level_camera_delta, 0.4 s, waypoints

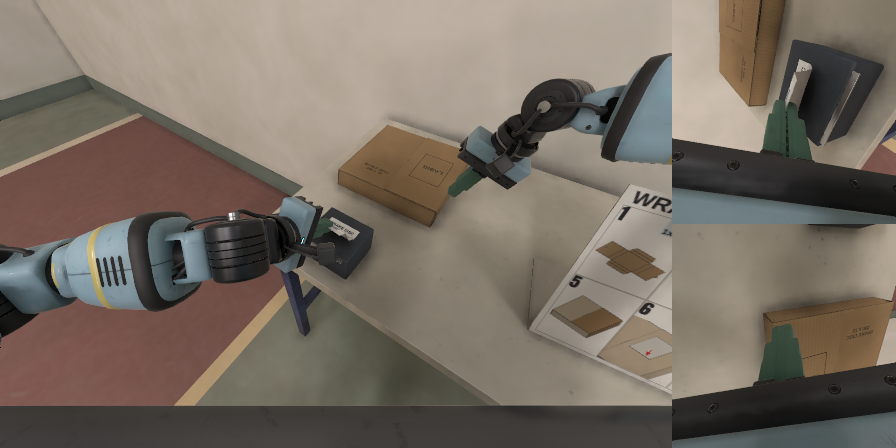R 248 377 410, -34 93 16, -85 -38 37, 0. L -21 394 327, 48 58 66, -34 82 -47, 0. Base. Head 0 50. Camera 538, 0 77 64, 100 0 0

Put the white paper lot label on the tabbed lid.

R500500500500500500501 L509441512500500500500 B500500500
